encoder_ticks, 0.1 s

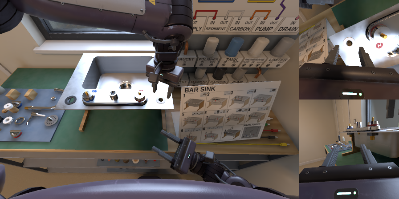R joints -30 62 -38 130 10 34 21, 287 -38 184, 46 86 20, 88 -47 0, 57. L joints 126 2 -112 91 -69 36 -31, 445 -48 271, -1 0 -100, 49 87 0, 49. Torso joints 763. Base. Head 0 53. Camera 128 -2 646, 60 0 -80, 0 -100 0
1704,2749,1620,3523,2158,2434,2289,57,3482,2071,774,3084,1268,2457,1700,49,763,0,0,2048,2048,2651

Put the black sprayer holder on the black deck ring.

1704,2749,1620,3522,2158,2434,2290,57,3495,2069,778,3075,1257,2474,1691,49,763,0,0,2048,2049,2650
